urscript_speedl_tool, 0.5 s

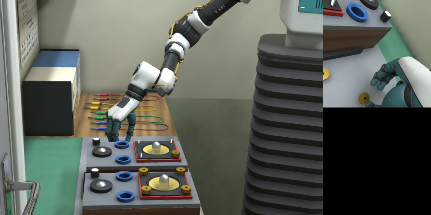R -101 637 1466, 0 100 0, -74 0 -67, 29, tips 15 25 124, 24 69 126, 6 69 126, -10 40 66, -22 39 59. Base. Camera 697, 1 34 94, 100 -4 0

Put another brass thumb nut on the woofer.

speedl(in_tool([-0.002, -0.002, 0.024, 0.00, 0.00, -0.02]), a=5)
rq_move(180)
set_thumb([0.000, 0.000, 0.000])
set_index([0.000, 0.000, 0.000])
set_middle([0.000, 0.000, 0.000])
set_ring([0.000, 0.000, 0.000])
set_little([0.000, 0.000, 0.000])
set_base([0.000, 0.000, 0.000])
